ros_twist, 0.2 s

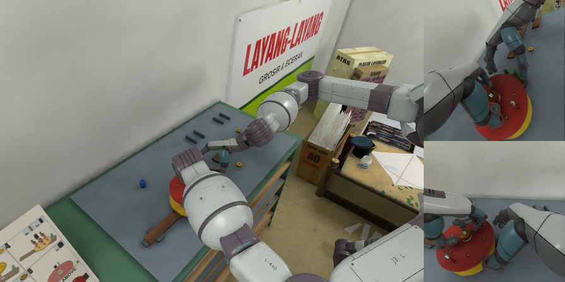R 757 115 931, 14 54 -83, 94 -34 -6, 100, tips 22 -2 153, 34 118 154, 10 119 154. L 783 203 925, 0 -1 -100, -52 85 0, 27, tips 24 -25 133, 25 -91 135, 8 -54 93. Base. Camera 499 808 1677, 27 -73 -63, -92 -39 7

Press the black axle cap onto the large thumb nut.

right_twist: {linear: {x: 0.001, y: 0.000, z: 0.104}, angular: {x: 0.00, y: 0.00, z: 0.00}}
right_gripper: {position: 0.100}
right_thumb: {thumb_x: 0.000, thumb_y: 0.000, thumb_z: 0.000}
right_index: {index_x: 0.000, index_y: 0.000, index_z: 0.000}
right_middle: {middle_x: 0.000, middle_y: 0.000, middle_z: 0.000}
left_twist: {linear: {x: 0.000, y: 0.000, z: 0.000}, angular: {x: 0.00, y: 0.00, z: 0.00}}
left_gripper: {position: 0.027}
left_thumb: {thumb_x: 0.000, thumb_y: 0.000, thumb_z: 0.000}
left_index: {index_x: 0.000, index_y: 0.000, index_z: 0.000}
left_middle: {middle_x: 0.000, middle_y: 0.000, middle_z: 0.000}
cmd_vel: {linear: {x: 0.000, y: 0.000}, angular: {z: 0.00}}
